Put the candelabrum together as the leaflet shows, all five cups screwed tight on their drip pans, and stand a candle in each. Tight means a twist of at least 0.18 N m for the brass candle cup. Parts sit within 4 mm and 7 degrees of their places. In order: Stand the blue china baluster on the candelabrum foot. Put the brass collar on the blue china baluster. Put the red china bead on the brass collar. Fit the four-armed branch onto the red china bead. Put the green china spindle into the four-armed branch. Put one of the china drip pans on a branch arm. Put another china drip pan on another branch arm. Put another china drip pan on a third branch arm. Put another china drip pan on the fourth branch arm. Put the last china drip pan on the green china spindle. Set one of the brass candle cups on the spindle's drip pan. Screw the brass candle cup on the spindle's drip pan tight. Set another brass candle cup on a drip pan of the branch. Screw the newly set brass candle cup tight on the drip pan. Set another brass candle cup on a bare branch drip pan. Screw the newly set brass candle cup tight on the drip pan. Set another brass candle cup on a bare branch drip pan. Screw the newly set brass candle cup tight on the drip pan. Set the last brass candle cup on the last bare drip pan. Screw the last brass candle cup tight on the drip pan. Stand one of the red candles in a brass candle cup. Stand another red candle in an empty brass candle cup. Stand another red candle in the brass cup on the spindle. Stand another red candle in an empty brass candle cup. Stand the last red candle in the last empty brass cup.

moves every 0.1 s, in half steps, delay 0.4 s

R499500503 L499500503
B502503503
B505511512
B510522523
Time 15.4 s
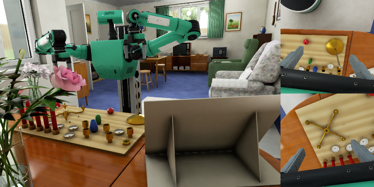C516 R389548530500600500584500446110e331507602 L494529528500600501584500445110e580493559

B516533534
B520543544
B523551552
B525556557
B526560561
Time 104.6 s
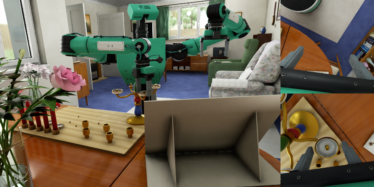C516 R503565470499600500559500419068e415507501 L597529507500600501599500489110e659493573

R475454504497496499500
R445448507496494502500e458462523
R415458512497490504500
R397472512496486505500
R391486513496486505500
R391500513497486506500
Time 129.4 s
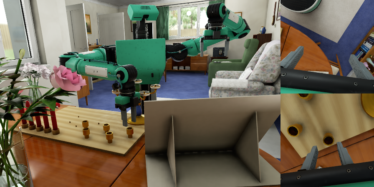C516 R486590446500600501563499578046e410530500 L597529507500600501599500489110e659494574

R497530504
R497516504
hold
hold
R498502501
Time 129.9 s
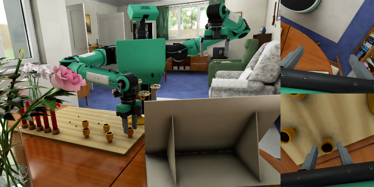C516 R487600447500600500563500577046e410535500 L597529507500600501599500489110e659494574

R498502501500500500471
hold
hold
hold
R499496503
R500476504500498500500
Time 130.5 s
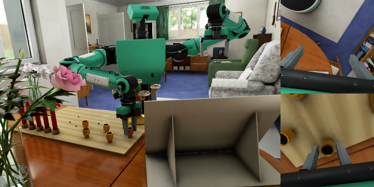C516 R487602448500600500563500577031e410536501 L597529507500600501599500489110e659494574

R500450509500492500500e497468499
R502424520500478500500e495448498
R504408532500464500500
R506404540500454500500
R506404545500448500500
R505410552501440502500
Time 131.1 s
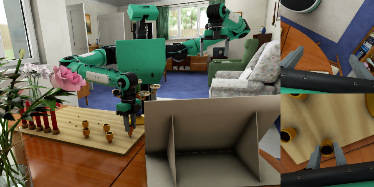C516 R487597448500600500561500579029e410533501 L597529507500600501599500489110e659494574

R506416558501434502500
R508418561500430500500e492456507
R511418562500426500500e495452507
R509418563502426499500e495458507
R508420561502426499500e499460507
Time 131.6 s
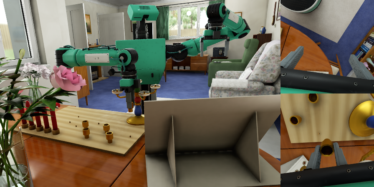C516 R488572458500600499523501597029e406520502 L597529507500600501599500489110e659494574

R508420561500428500500
R509428563500428500500
R510446565500426500500e504462507
R509468563500426500500e501456511
R509486563500426500500e501476506
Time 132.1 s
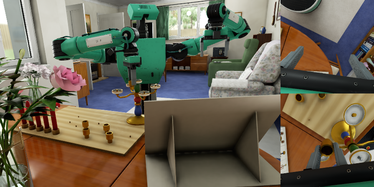C516 R491550474500600500458500591029e403510504 L597529507500600501599500489110e660493573

R510500561500428500500e504500498
R508520548502446499500
R504530532502466499500
R501524515500484500500
R499510507500494500500
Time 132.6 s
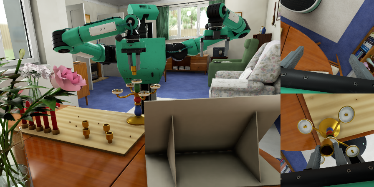C516 R494538491500600499410500544029e403501506 L597529508500600501599500489110e659493573

hold
hold
R498500501
R498502496
R499504494
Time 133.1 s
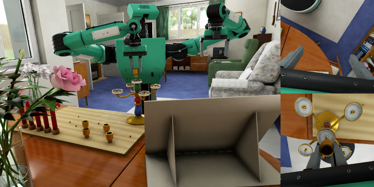C516 R495543498500600500401500516029e403505505 L597529507500600501599500489110e660493573

R499508494498500501500
R499510494
R499510498
R498512501
R496512502
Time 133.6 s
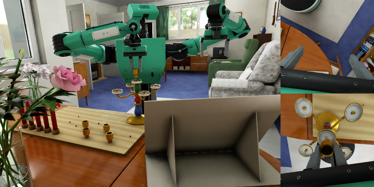C516 R495543497500600500401500516029e403506505 L597529507500600501599500489110e660493573

R496512502
R499512503
R498514501
R498508501
hold
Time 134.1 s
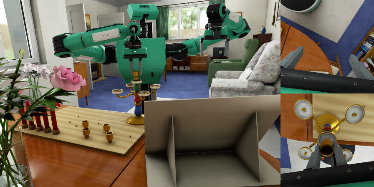C516 R495546496500600500401500516029e404507505 L597529507500600501599500489110e660493573

hold
R498500501500548500500e500480504
R498500501500596500500
R498500501500616500500
R496500502500618500500e500466509
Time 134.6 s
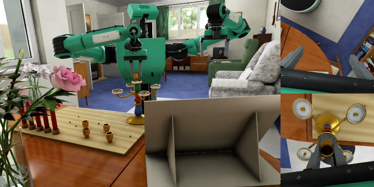C516 R495548496500600500401500516029e403509504 L597529508500600501599500489110e660493573

R495500503500620500500
R495500503500620500500
R495500503500620500500e501464511
R496500505501620502500
R495502507501620502500e502460512
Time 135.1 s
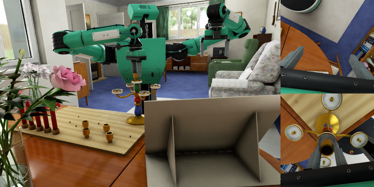C516 R496548496500600500448500586029e403503506 L597529507500600501599500489110e660493573

R495502507501620502500e502462512
R495502507503618501500e503462514
R496502509503620501500e505462513
R498502508503620501500e506460515
R499502510502618499500
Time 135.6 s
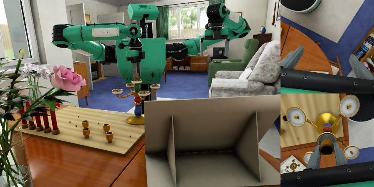C516 R496548495500600499551501586029e403495508 L597529507500600501599500489110e659493573

R499502510504618498500e507460517
R499502510504620498500e510458518
R500502509504620498500e510460519
R501502511502620499500e513460520
R503502510502618499500e513458520
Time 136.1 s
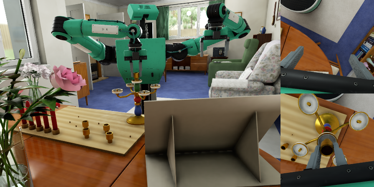C516 R495548495500600499600500495029e404485512 L597529507500600501599500489110e659493573

R502502508501610497511e514458522
R504502507501572497500
R504502507
R499502503
R496502502502492499500
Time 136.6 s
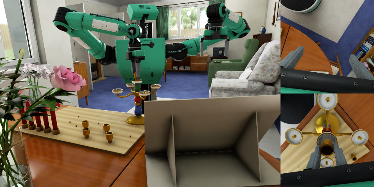C516 R495548495499600500543500410029e406474518 L597528507500600501599500489110e659493573

R496502502500452500500
R499502503500406500500e488534482
R498502501500384500500
R498502501500380500500e489540479
R496502502500378500500
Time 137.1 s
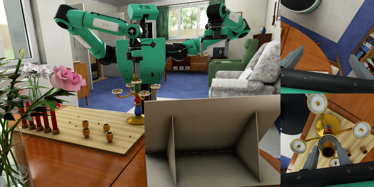C516 R495548496500600501529500404040e408471519 L597529507500600501599500489110e659493573

R497502504498378501500
R499502503498380501500e496536484
R498502501500378500500
R498502501500378500500e497534486
R498502501500380500500
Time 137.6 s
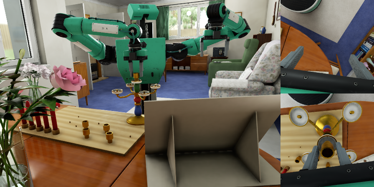C516 R495548496500600501598500478040e404482514 L597529507500600501599500489110e660493573

R499502503500380500500
R497502504500378500500e501532488
R497502504498378501500
R499502503498380501500e502522492
R499502503500380500500
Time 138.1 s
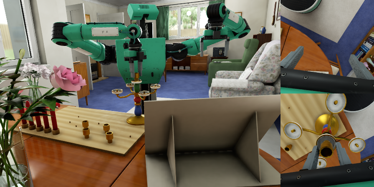C516 R495548496500600500563500577040e403492509 L597529507500600501599500489110e660493573

R498502501500378500500
R498502501500378500500e502526492
R499502503500380500500
R499500503497380499500
R496502502497378499500e503524494
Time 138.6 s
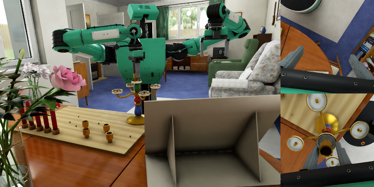C516 R495548496500600500459500591040e403501507 L597529508500600501599500489110e659493573

R496502502500380500500
R498502501500378500500
R499502503500378500500e500498500
R499502503500378500500e497482504
R497500504500380500500
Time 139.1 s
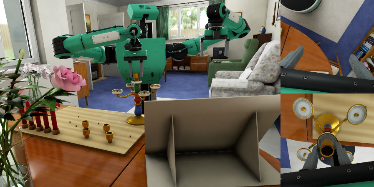C516 R495548496500600499401500515040e403509504 L597529507500600501599500489110e659493573

R499502503500388500477e504514495
R498502501499428498500
hold
R501502506500496500500
hold
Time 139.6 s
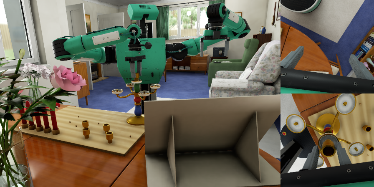C516 R495548496500600500442500418040e404511504 L597529508500600501599500489110e660493573

hold
R501502506500550500500
R501502506500598500500e500476504
R501502506500620500500
R501502506500624500500e499466507
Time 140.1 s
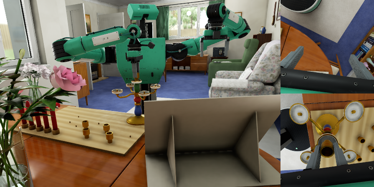C516 R495548495500600500471500404030e404513504 L597529507500600501599500489110e660494573

R500502504500624500500
R500502504500624500500
R500502504500624500500e502466508
R500502504500624500500
R498502505500624500500e503462510
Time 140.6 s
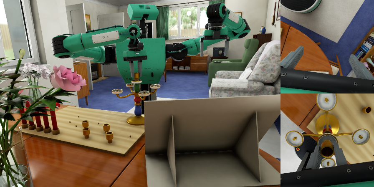C516 R495548495500600500408500462030e403508505 L597529507500600501599500489110e660494573

R498502505500624500500
R498502505500624500500e501464511
R498500505500624500500
R498500505500624500500e503458514
R498500505500624500500
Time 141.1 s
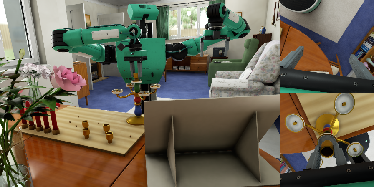C516 R495548495500600500425500566030e403500507 L597529507500600501599500489110e660493573

R499500507500624500500
R499500507500624500500e504458516
R499500507500624500500
R499500507500622500500e508456519
R499500507502622499500
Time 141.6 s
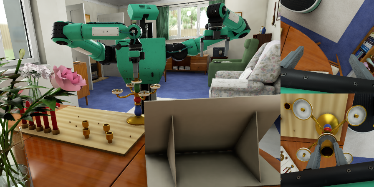C516 R495548495499600500525500597030e403491510 L597529507500600501599500489110e660493573

R499500507502624499500e510452522
R499500507502624499500
R500500509500624500500e515450524
R500500509500624500500e519450526
R501500506502624499500e520450528
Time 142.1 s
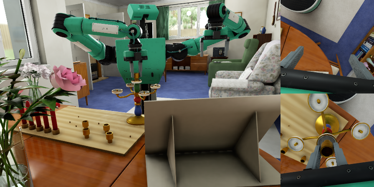C516 R495548495500600500595500532030e405482514 L597529507500600501599500489110e659494573

R501500506502624499500
R501500506502614499510e525452530
R501500506500574500500
R501500506500530500500
hold
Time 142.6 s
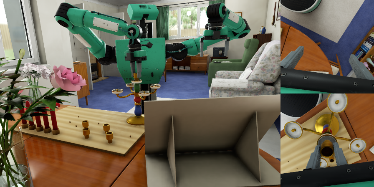C516 R495549495500600500562500422030e409469520 L597529507500600501599500489110e660494573

R496502500500494500500
R496502502500452500500
R499502503500406500500
R498502501500384500500e478546471
R498502501500380500500
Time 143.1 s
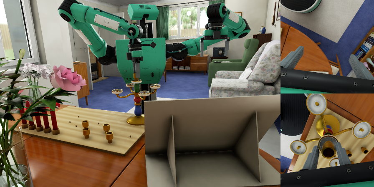C516 R495548496500600501523500403040e412463524 L597529508500600501599501489110e659493573

R499502503500378500500e483542477
R497502504500378500500
R497500504499380498500e488540482
R499502503499380498500
R498502501498380501500
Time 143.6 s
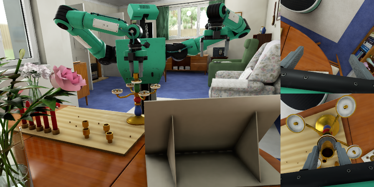C516 R495548496500600501585501447040e407472518 L597529507500600501599500489110e659493573

R498502501498378501500e496536484
R498502501500378500500
R499502503500378500500e497534486
R499502503498378501500
R497502504498380501500e501528488
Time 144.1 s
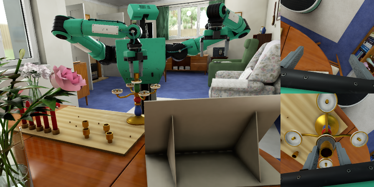C516 R495548496500600500585500552040e404484513 L597529507500600501599500489110e659493573

R497502504500378500500
R498502501500380500500
R498502501498380501500e501528490
R499502503498380501500
R499502503500378500500e502524492
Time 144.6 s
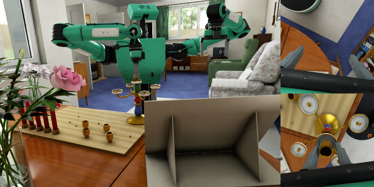C516 R495548496500600500480500598040e403494509 L597529507500600501599500489110e659493573

R499502503500378500500
R498502501500378500500
R496502502500378500500e503524494
R497502504500380500500
R499500503499378498500
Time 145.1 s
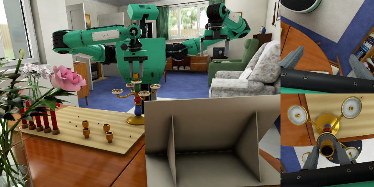C516 R495548496500600500403500526040e403502506 L597529507500600501599500489110e659493573

R499502503499378498500e502522495
R498502501500386500477
R498502501500428500500
R500502504
hold
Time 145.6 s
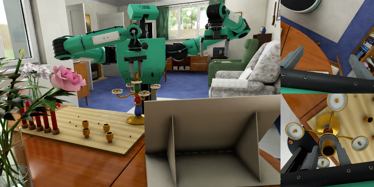C516 R495548496501600500434501425040e403510504 L597529508500600501599500489110e659493573

R501502506500500500500
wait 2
R501502506500550500500
R501502506500600500500e500474504
R501502506500620500500
R501502506500622500500e501468506
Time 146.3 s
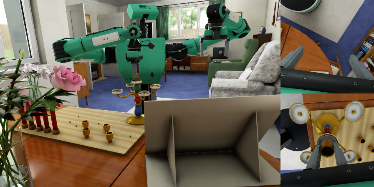C516 R495548495500600500472500404030e404513503 L597529507500600501599500489110e660494573

R500502504500624500500
R500502504500624500500e499468507
R500502504500624500500
R500502504500624500500e500462509
R500502504500624500500
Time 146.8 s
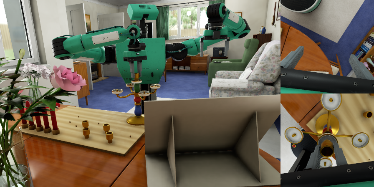C516 R495548496500600500418500442030e403509505 L597529507500600501599500489110e660494573

R498502505500624500500
R498502505500626500500e499464512
R498502505500626500500
R498502505500624500500e503458514
R498502505500624500500
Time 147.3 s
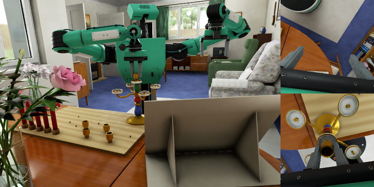C516 R495549496500600500412500547030e403501507 L597529507500600501599500489110e660493573

R497502506500624500500e503460514
R497500506500624500500
R498500508500622500500e507458517
R498502508502624499500
R499502507502624499500e510454519
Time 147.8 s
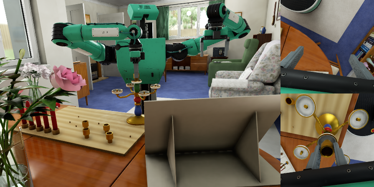C516 R495549495500600500514500599030e403492509 L597529507500600501599500489110e659493573

R499502507502624499500
R499500507502624499500e514452522
R500500509502624499500
R500500509502624499500e518452524
R500500509502624499500e519450526
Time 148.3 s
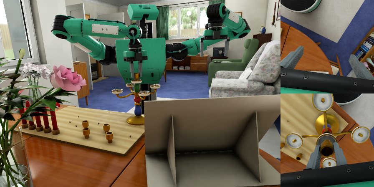C516 R495549495500600500591500542030e404482514 L597529507500600501599500489110e659493573

R501500506502624499500e522448529
R501500506502616499510
R501500506500576500500
R500500504500532500500
hold
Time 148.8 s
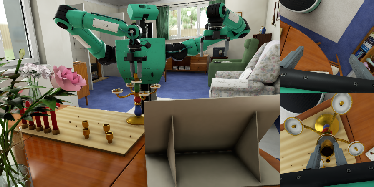C516 R495549495500600500571500430030e408470520 L597529507500600501599500489110e660493573

R496502500500492500500
R496502502500452500500
R499502503500408500500e482534480
R498502501500386500500
R498502501498380501500
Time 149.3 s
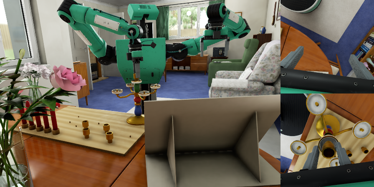C516 R495549496500600500523500403040e411464523 L597529508500600501599500489110e660493573

R496502502500380500500e485544476
R497502504500380500500
R499502503500382500500e490538481
R498502501500380500500
R498502501498380501500e493536483
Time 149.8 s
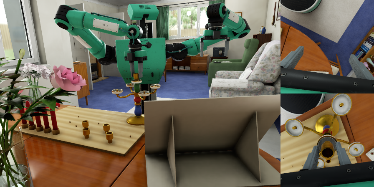C516 R495549496500600501578500437040e407473518 L597529507500600501599500489110e659493573

R496502502500380500500
R497502504500382500500e495534487
R499502503500382500500
R499502503498380501500e500530487
R498502501498380501500
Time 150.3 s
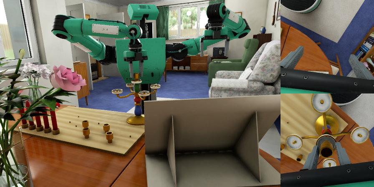C516 R495549496500600501591500541040e404484512 L597529507500600501599500489110e660493573

R498502501500382500500e499530489
R499502503500380500500
R499502503500382500500e500528491
R499502503500380500500
R498502501500380500500e500528491
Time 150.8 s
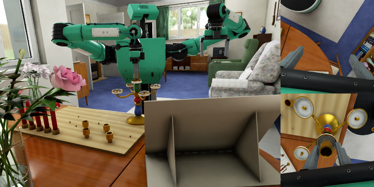C516 R495549496499600500506500600040e403494509 L597529507500600501599500489110e660493573

R496502502500380500500
R497502504499382498500e502520495
R499502503499380498500
R499502503497380499500
R499502503498388501477
